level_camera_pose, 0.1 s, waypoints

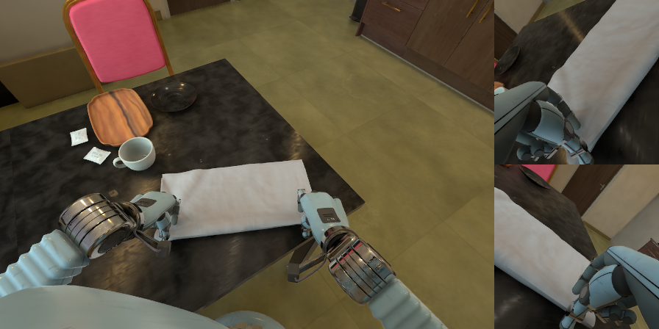R 136 569 251, 0 100 0, -8 0 100, 21, tips 17 57 128, 16 120 128, 6 69 81, -9 63 71, -21 61 62. L -183 570 226, -6 94 -34, -17 -34 -92, 22, tips 17 -57 128, 16 -121 128, 7 -70 82, -9 -63 71, -21 -61 63. Head 14 54. Camera 1368, 0 81 59, 100 0 0
R534642313500600500492500600021t500500500i500500500m500500500r500500500l500500500 L454642306494594466483466408022t500500500i500500500m500500500r500500500l500500500 E500500

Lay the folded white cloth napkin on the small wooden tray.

R534634314500600500492500600022t499500500i500502500m500499500r500500499l501500500 L454634308494594467483466407022t499500500i501500500m500501499l500500499 E496497
